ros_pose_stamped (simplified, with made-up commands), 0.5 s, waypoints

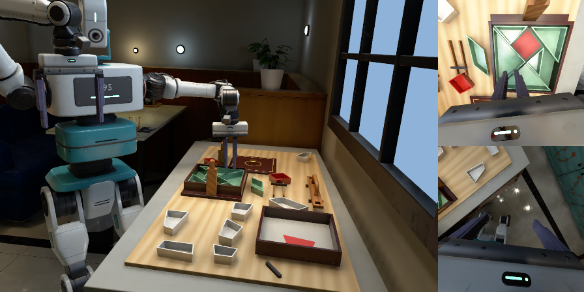R 401 -183 323, 0 0 -100, 0 -100 0, 128. L 388 379 87, 4 3 -100, -63 -78 -5, 19. Base. Camera 1326 -443 519, -75 61 -27, 62 78 4
right_pose: {position: {x: 0.4007, y: -0.1829, z: 0.3228}, orientation: {x: -1.000, y: 0.000, z: 0.000, w: 0.001}}
right_gripper: {position: 0.1280}
left_pose: {position: {x: 0.3876, y: 0.3792, z: 0.0870}, orientation: {x: -0.942, y: 0.333, z: -0.013, w: 0.022}}
left_gripper: {position: 0.0190}
base: {forward: 0.0000, left: 0.0000, turn_left: 0.000}

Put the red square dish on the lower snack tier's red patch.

right_pose: {position: {x: 0.4009, y: -0.1829, z: 0.3227}, orientation: {x: -1.000, y: 0.001, z: 0.000, w: 0.000}}
left_pose: {position: {x: 0.4582, y: 0.5026, z: 0.0827}, orientation: {x: -0.976, y: 0.215, z: -0.005, w: 0.008}}
